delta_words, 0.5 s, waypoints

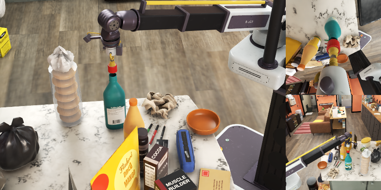R -128 1040 1450, 0 100 1, 6 -1 100, 0. Camera 1349, -1 63 77, 100 1 0

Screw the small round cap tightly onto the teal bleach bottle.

R down 16 cw 1
